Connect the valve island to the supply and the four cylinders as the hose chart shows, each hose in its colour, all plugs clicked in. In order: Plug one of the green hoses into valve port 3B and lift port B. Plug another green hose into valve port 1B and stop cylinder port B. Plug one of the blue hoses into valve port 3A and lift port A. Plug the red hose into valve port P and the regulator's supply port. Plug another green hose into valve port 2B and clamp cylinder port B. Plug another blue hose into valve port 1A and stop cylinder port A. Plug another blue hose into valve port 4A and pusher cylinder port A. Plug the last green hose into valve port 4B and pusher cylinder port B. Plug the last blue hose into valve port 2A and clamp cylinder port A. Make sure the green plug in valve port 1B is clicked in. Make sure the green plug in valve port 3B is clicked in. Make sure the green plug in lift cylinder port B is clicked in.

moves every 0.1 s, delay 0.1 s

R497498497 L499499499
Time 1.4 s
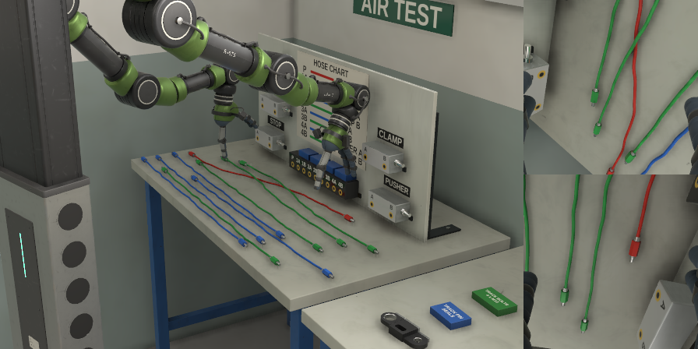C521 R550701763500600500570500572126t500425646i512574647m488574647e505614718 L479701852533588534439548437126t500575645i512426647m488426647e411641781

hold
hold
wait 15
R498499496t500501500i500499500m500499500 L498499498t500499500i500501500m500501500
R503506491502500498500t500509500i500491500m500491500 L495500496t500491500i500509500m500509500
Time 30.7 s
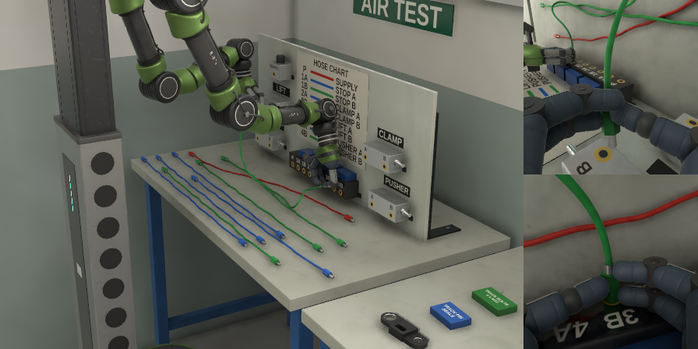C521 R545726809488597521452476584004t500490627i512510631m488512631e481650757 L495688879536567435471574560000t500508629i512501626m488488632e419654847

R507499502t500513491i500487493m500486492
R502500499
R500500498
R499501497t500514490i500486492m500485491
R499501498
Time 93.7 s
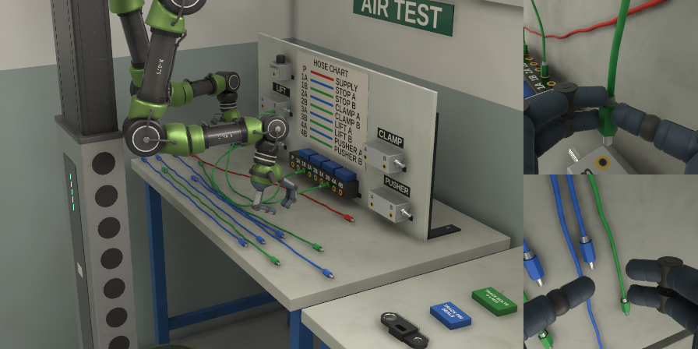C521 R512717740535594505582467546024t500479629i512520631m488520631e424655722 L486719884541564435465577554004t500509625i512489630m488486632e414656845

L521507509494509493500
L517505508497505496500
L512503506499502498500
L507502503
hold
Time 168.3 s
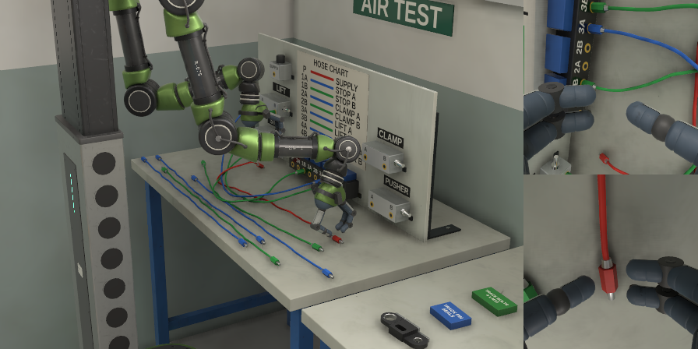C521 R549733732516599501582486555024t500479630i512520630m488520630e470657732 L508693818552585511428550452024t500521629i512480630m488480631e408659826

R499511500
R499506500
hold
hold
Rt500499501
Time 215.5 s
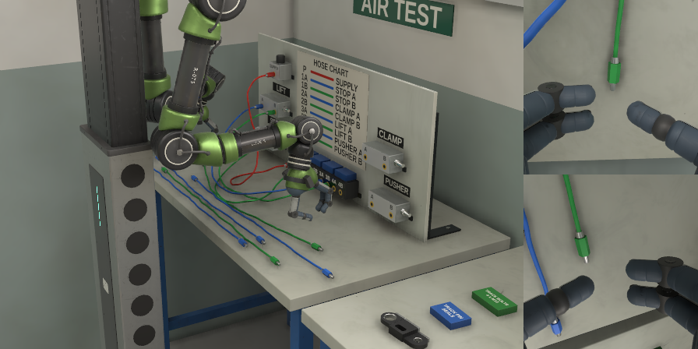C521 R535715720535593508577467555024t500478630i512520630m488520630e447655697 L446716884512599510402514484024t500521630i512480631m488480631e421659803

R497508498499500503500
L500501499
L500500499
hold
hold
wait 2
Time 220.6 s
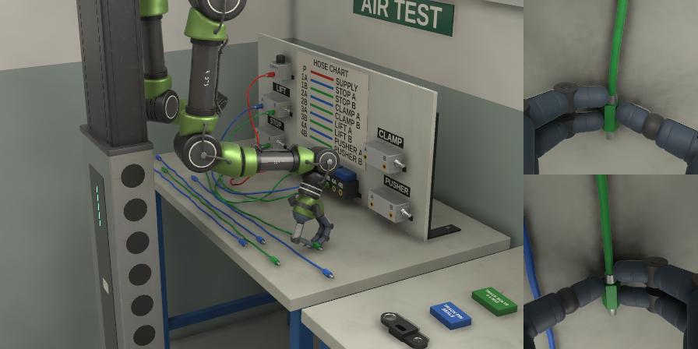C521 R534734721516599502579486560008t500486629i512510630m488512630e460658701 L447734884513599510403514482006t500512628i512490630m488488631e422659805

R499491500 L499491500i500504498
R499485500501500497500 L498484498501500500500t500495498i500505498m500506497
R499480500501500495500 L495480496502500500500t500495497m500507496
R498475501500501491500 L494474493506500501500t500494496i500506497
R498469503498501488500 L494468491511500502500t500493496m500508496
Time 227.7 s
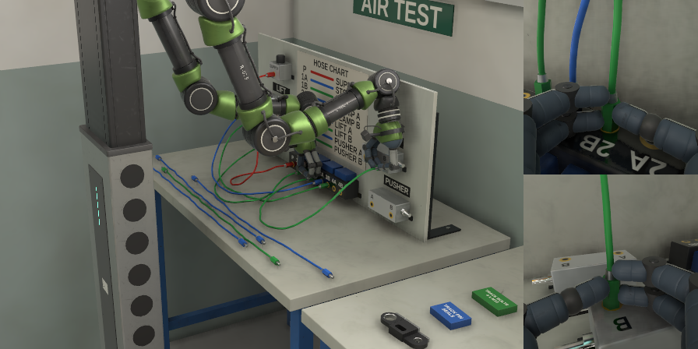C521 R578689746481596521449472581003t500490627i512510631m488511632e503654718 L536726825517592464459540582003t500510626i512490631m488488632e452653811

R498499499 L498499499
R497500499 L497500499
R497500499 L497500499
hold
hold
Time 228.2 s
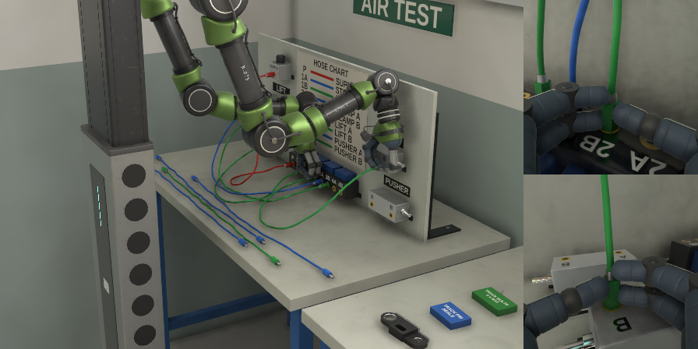C521 R578689746482596522449472581003t500490627i512510631m488512632e501654717 L536726825517592464459540582003t500510626i512490631m488488632e451654810

hold
Rt500515490 Lm500516490
R498499500t500509494i500491493m500489492 Lt500491494i500509493m500511492
Rt500498499i500501497m500500496 Lt500502500i500498498m500500497
R497499499t500490502i500509499m500507498 L497499499t500510503i500491500m500493499
R496496498t500488503i500511500m500509499 L496496500t500512504i500489500m500491499
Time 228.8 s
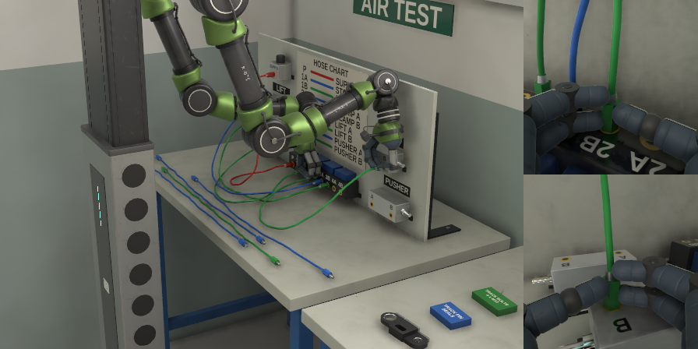C521 R578689746482596522449472581005t500490626i512510630m488513631e501654717 L536726824517592464459540582005t500511626i512490630m488488631e450654810

R495492495t500488504i500510501m500509500 L494493501t500512504m500491500
R490486490t500495502i500505501m500504501 L490485502i500496500m500496500
R483483482i500501500 L484476501t500501500
R472485472500503499500t500501500 L477469496500496500500
R464490465499507498500 L472467489500491500500
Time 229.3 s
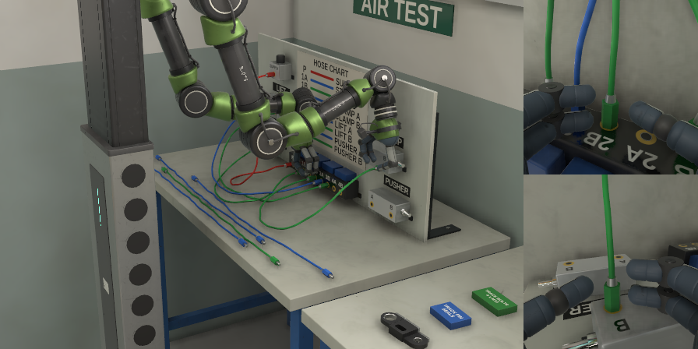C521 R574685742482596522449472581025t500478630i512520631m488520631e497656715 L532721825517592464459540582026t500523630i512480631m488480631e444656809

R462497461499512497500 L470469482500486500500
R465503461499517496500 L472472479500482500500
R470507463499520496500 L474476479500480500500
R474509466499521497500 L476479480500479500500
R478510467499521497500 L476482481500480497500
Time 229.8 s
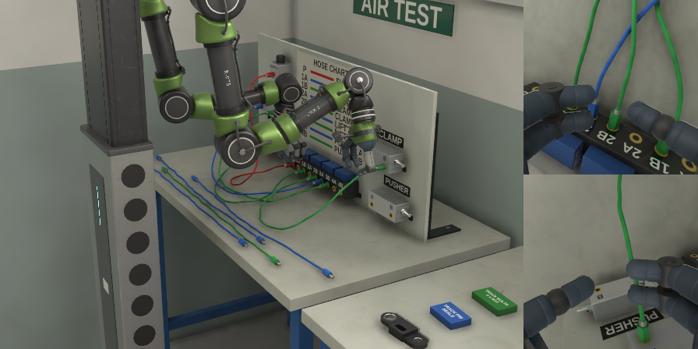C521 R559685726493597524466475591024t500479630i512520631m488520631e479659707 L521708817526592469441540570025t500522630i512480631m488480630e431658805

R480510468498521497500 L476483482501480493500
R481510468498522498500 L475485483500480491500
R482510468498522498500 L474486485499479491500
R484510468498522498500 L473488487499479493500
R487510468498522498500 L472489489498479494500
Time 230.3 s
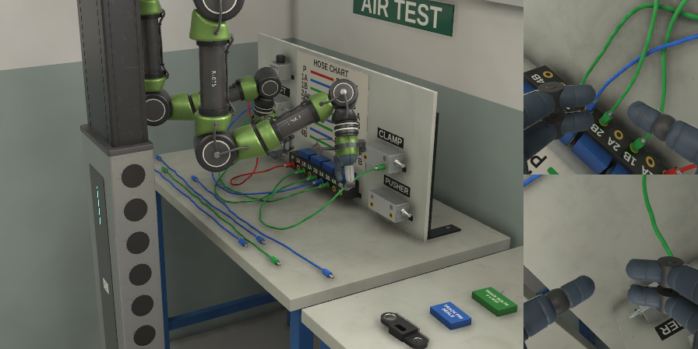C521 R552689712504597523497477597024t500479630i512520631m488520631e467659705 L511701810543588481427547549025t500522630i512480631m488480630e413659802

R490510469498522498500 L471492492498479495500
R492510468498522498500 L471494495497479496500
R494509468498522498500 L471498498497480498500
R495509467498522498500 L471500501497480500500
R497509467498522498500 L471503505497480501500
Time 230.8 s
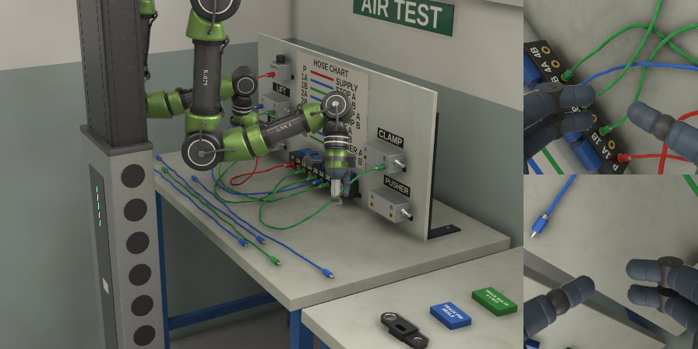C521 R548694698514598518528479594024t500479630i512520631m488520631e463658707 L499699808552585493418552523025t500522630i512480631m488480630e398656802

R500509467498522498500 L472505508498479502500
R503508466498522498500 L474507511498479502500
R505508466498522498500 L475508513498479502500
R506509465498521498500 L477510515498479502500
R508510465498521498500 L477511517499479503500
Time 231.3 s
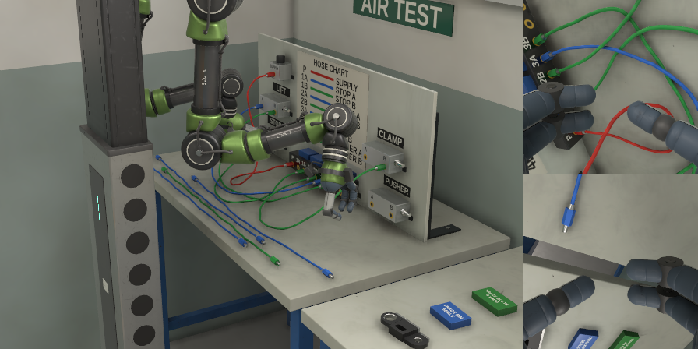C521 R550698681522597509559480578024t500479630i512520631m488520631e466659708 L486702813549587508414550492025t500522630i512480631m488480630e389653799

R510513464498521498500 L478513519499479505500
R512515463498521499500 L478515521499480506500
R514520463498521501500 L480517523499480506500
R514523465499520503500 L481518525499481507500
R512526473501514505500 L483518523499483506500
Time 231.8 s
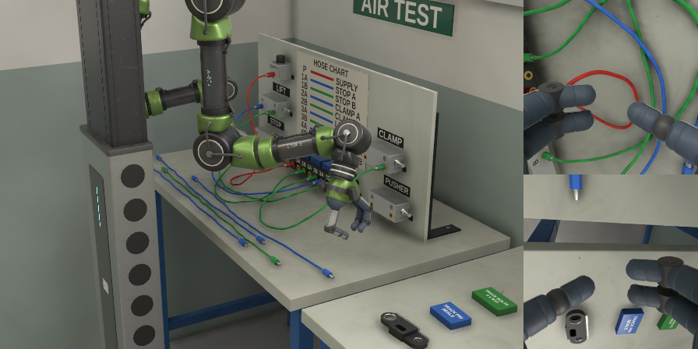C521 R555704667524597500579481559024t500479630i512520631m488520631e477659705 L478708821540590519416544467025t500522630i512480631m488480630e388652793

R509526481502508507500 L484516520499487505500
R505521490502504506500 L488512515499492503500
R502514496 L491507510500496502500
R499507499 L495504505
hold
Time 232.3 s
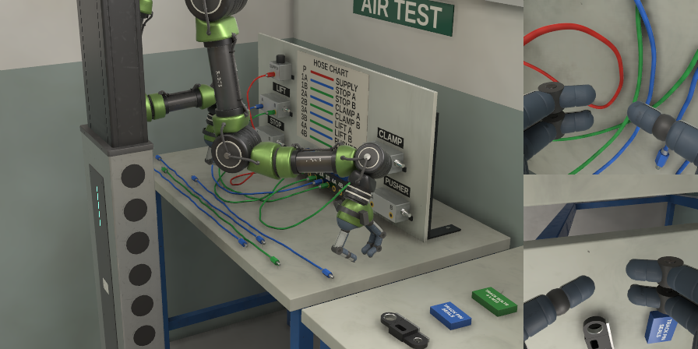C521 R558714660516599500586486550024t500479630i512520631m488520631e484658702 L473714829531592523420538454025t500522630i512480631m488480630e390653790

hold
hold
hold
B500504500
B498516500
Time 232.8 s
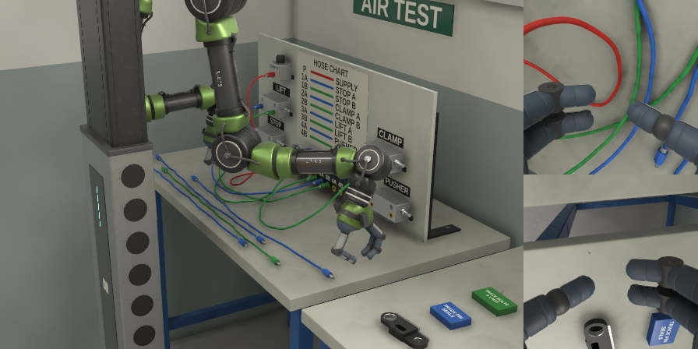C521 R558715661516599500586486550024t500479630i512520631m488520631e484658702 L472714829530592524420538454025t500522630i512480631m488480630e390653790

B496531500
B495544500
B495551500
B494551500
B495543500
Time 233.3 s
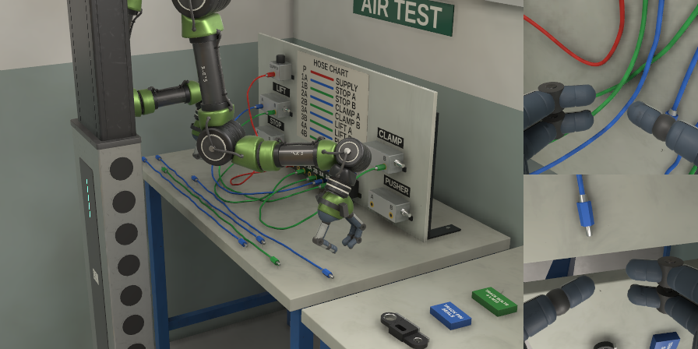C521 R544714680516599500586486550024t500479630i512520631m488520631e471658721 L458714849531592523420538454025t500522630i512480631m488480630e377653808

B497529500
hold
hold
hold
hold
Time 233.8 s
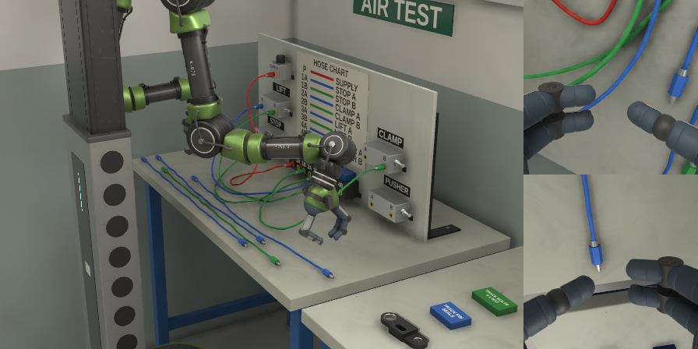C521 R541715684516599501586486549024t500479630i512520631m488520631e467658727 L456713853531592524420538455025t500522630i512480631m488480630e373653815

hold
hold
hold
hold
hold
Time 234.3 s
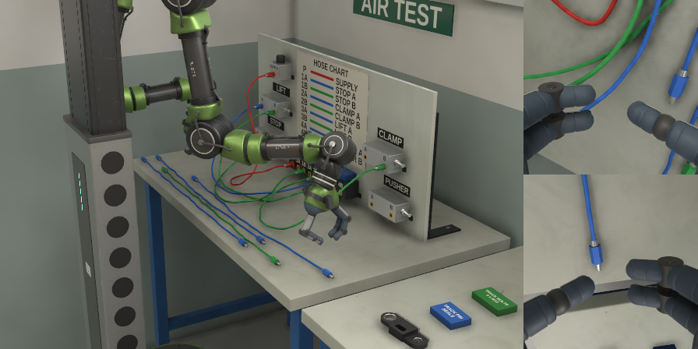C521 R540714686516599500586486550024t500479630i512520631m488520631e467658727 L455714854531592523420538454025t500522630i512480631m488480630e373653815

hold
hold
hold
hold
R497510499 L489512495498500505500
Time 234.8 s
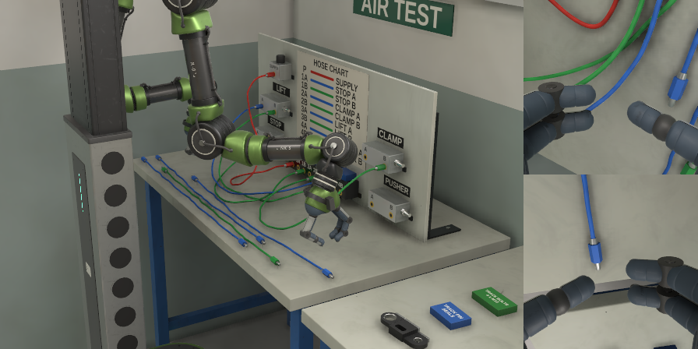C521 R541714685516599500586486550024t500479630i512520631m488520631e467658727 L455714853531592523420538454025t500522630i512480631m488480630e373653815

R497523497 L480525488495501511500
R496532495 L473534483494501514500
R496534495 L472536483494501513500
R496532496 L478534487495501511500
R497529498 L485531491496501509500
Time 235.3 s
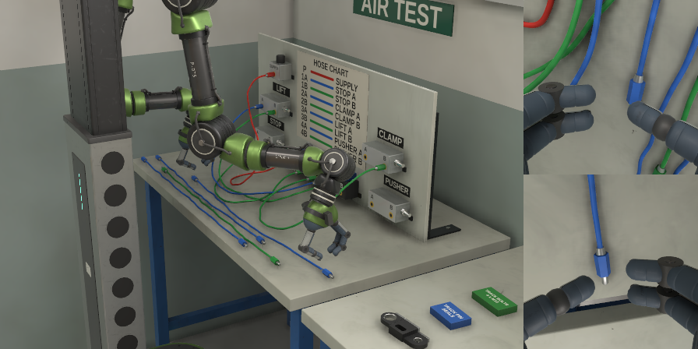C521 R539727683516599500586486550024t500479630i512520631m488520631e467658726 L445727847515598516414521453025t500522630i512480631m488480630e373653816

R498524499 L493525496497500507500
R499519500 L497519499
R499513500 L499513500499500502500
R499509500 L499509500
L499505500
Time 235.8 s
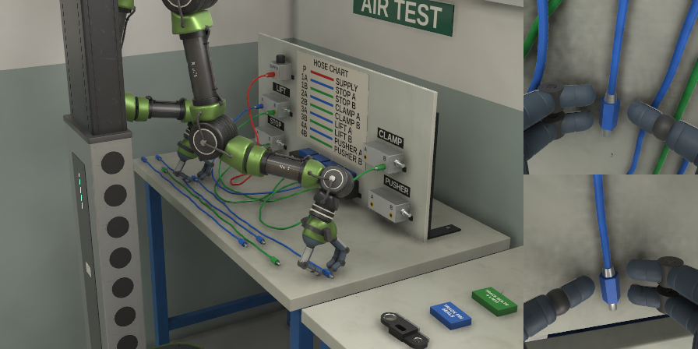C521 R539735683516599500586486550024t500479629i512520631m488520631e468658726 L443735846508599513413514453024t500521629i512480631m488480630e376654817

hold
hold
hold
Rt500503501i500496500m500496500 L501502501t500498502i500504500m500504500
R500501501t500504501i500495500m500495500 Lt500497502i500505500m500505500
Ri500495500m500495500 Li500505500m500505500
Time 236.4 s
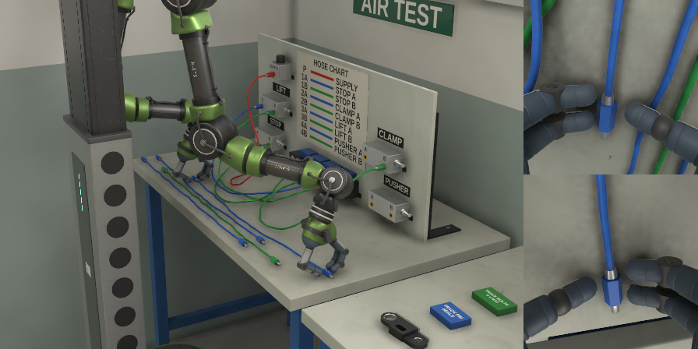C521 R539735683516599500586486550018t500483629i512518631m488518631e469658726 L443735846508599513413513453018t500518628i512483631m488482631e377654818

Rt500504501i500495500m500495500 Lt500497501i500505500m500505500
Rt500504501i500495500m500495500 Lt500497501i500505500m500505500
Rt500504501i500495500m500495500 Lt500497501i500505500m500505500
Rt500499501i500495500m500500499 Lt500501501i500505500m500499500
Rt500501500i500499499m500499499 Lt500501501i500501500m500501500
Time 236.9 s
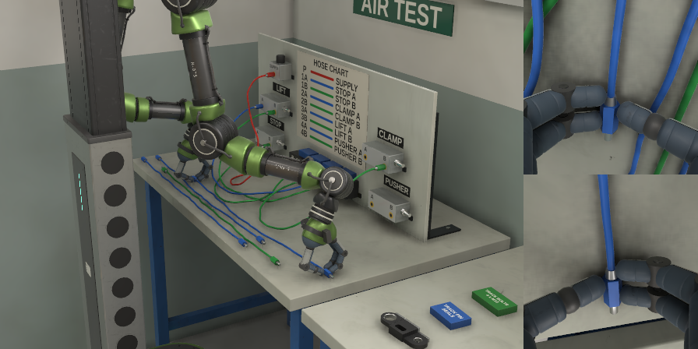C521 R539735683516599500586486550008t500487630i512512631m488513631e469658726 L443735846508599513413514453009t500514628i512489631m488487631e377654818

Rt500503498i500498498m500497498 Lt500498499i500502498m500503498
Rt500504498i500497498m500495498 Lt500497499i500502498
hold
hold
hold
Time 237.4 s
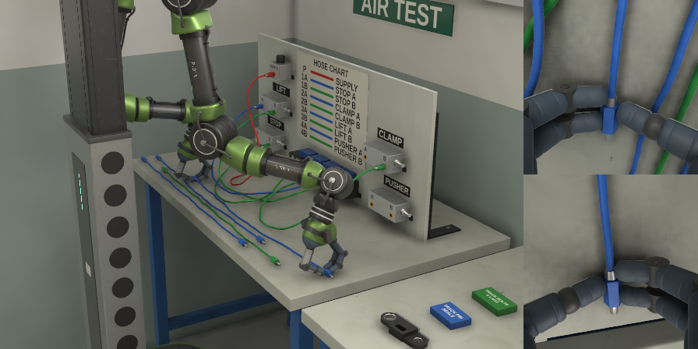C521 R539735683516599500586486550007t500487629i512511630m488513631e469658726 L443735846508599513413514453008t500513628i512489630m488487630e377654818

R499498500 L500499500
R499496500 L500497500
R500495500
L499497501
R499498501
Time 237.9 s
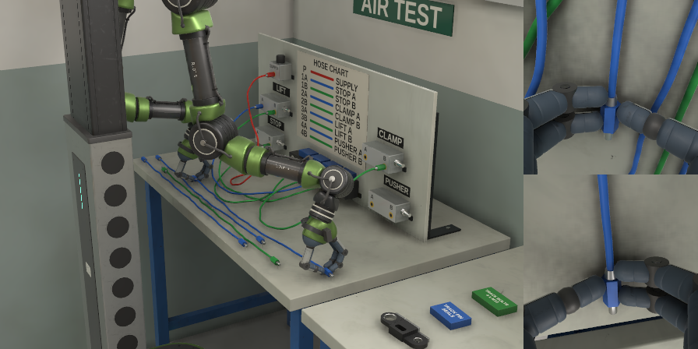C521 R539734683516599500586486550007t500487629i512511630m488512630e468658726 L444735846508599513413514453008t500513628i512489630m488487630e377654818

hold
hold
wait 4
L499501501
hold
hold
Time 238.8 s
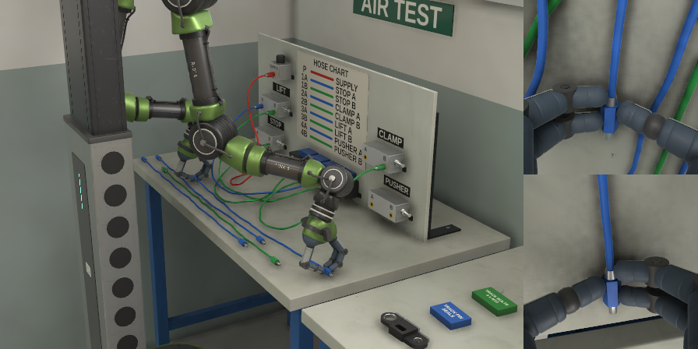C521 R539734683516599500586486550007t500487629i512511630m488512630e468658726 L444735847509599513413514453008t500513628i512489630m488487630e377654817

hold
R499494501 L501494501500500499500
R498487501 L502487502501500497500
R496480505499500500500 L506480504503500495500
R494475509498500499500 L509476508505500494500
R490467518494500496500 L514468513509499492500
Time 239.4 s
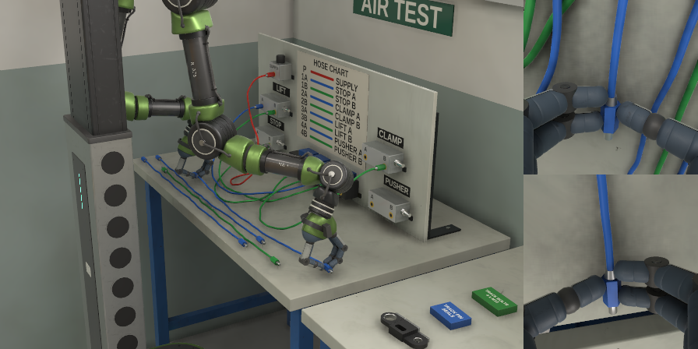C521 R539730684516599500586486550007t500487629i512511630m488512630e466659727 L445730848512598515413518453008t500513628i512489630m488487630e375654817

R487459525489500494500 L518460518513499491500
R485454534486500492500 L518455522516498490500
R484452540485500490500 L516454524517497491500
R486455546488500488500 L511456525517496491500
R490457551492500486500 L508459526515497492500
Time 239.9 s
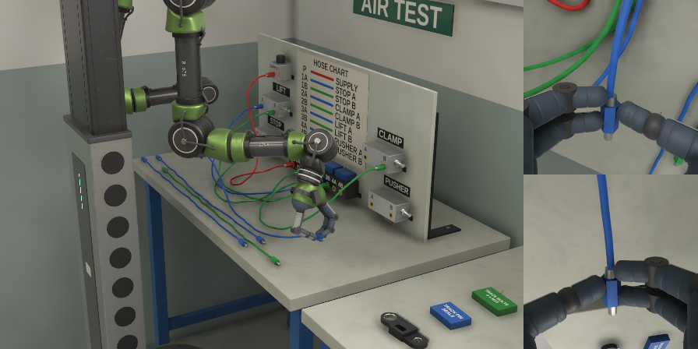C521 R533712697526595483584486552006t500488629i512510630m488512631e447658733 L453713857524591535418538457008t500513628i512489630m488487630e372653818

R492462554497497485500 L504463528512501494500
R492465555501492485500t500504498i500498499m500496498 L502467529510506497500
R489470555504488487500 L497472528508511500500
R486473553505485490500t500505498i500497499m500495498 L492477526506515504500
R481476550504483493500t500505497i500496498m500494497 L487481524505517507500
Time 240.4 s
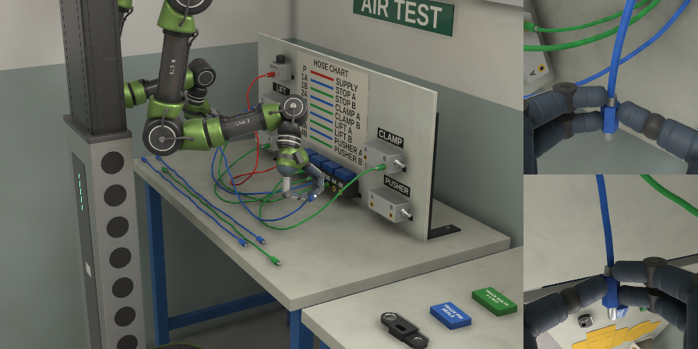C521 R530696720547587483575471560005t500489628i512510630m488512631e431655727 L454698869532582547418549470008t500513628i512489630m488487630e372652814

R478479546504482495500t500505497 L486484522503517509500
R481484538504483496500t500506497i500495497m500493496 L487488518502515509500
R487488531503486497500m500492496 L490492515500513508500
R492491526503488498500 L491494512499511508500
R494492525502490499500t500507496i500494497m500491495 L492495511499510507500
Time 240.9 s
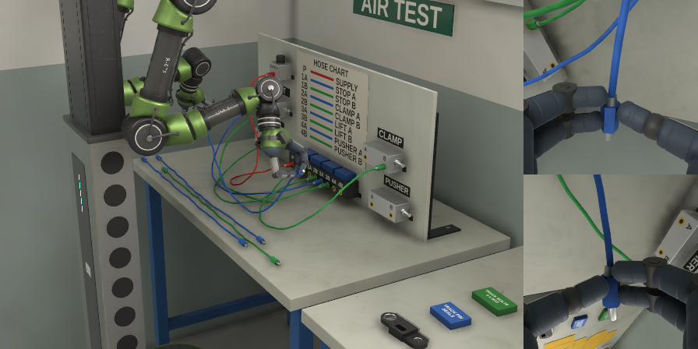C521 R522688739555584500555463575004t500490628i512510630m488512631e425652716 L449692878532585541408538493008t500513628i512489630m488487630e376653810

R495493525502490499500 L492496510498510507500
R497494525502490499500t500508495 L491496509497510507500
R497494525502489498500t500509495i500493496m500490494 L490497509496510507500
R497494526502489498500 L489497509496511507500t500498499i500502499m500503499
R495493530502486499500 L489497513494514507500t500498499
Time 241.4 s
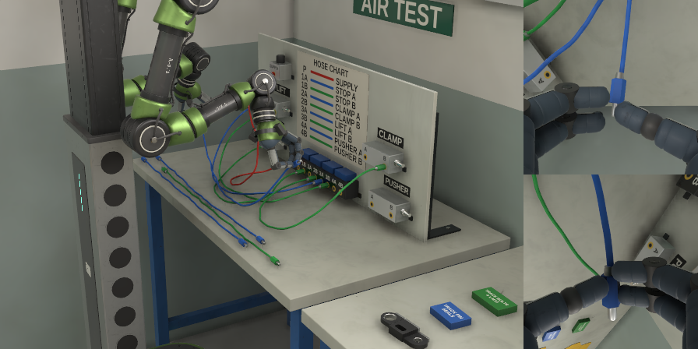C521 R521685749556582510544461581004t500490628i512509630m488512631e428652711 L445690881529590533405530504004t500511627i512491629m488489629e381654809

R492493536502483499500t500510494i500492496m500489493 L489497517493518506500t500498502i500503501m500503501
R490493539501480500500 L490498520493520503500i500503502m500503502
R489494540500479500500 L491499520495521500500t500498503i500503502m500503502
R489495538499479500500t500511493i500491495m500488492 L493500520497521498500t500496501i500503501m500504501
R490496536499481500500 L494501518499520497500t500495497i500504498m500504498
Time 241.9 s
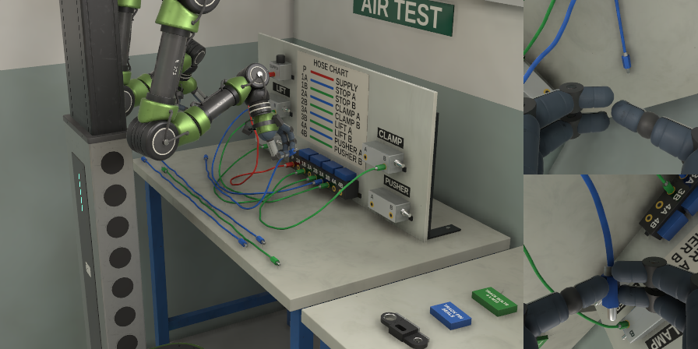C521 R517682765552582525521459589004t500490628i512509630m488512631e434653708 L441690889532594516408527528000t500509630i512494631m488493631e390656809

R494498524500487501500t500512492i500490494m500487491 L496501512500514498500t500488491i500510494m500509494
R497499512500493501500 L498500506t500483486i500514491m500514491
Rt500513491i500489494m500486491 Lt500487490i500511493m500511493
Lt500493495i500507496m500506497
Lt500499501i500502500m500502500
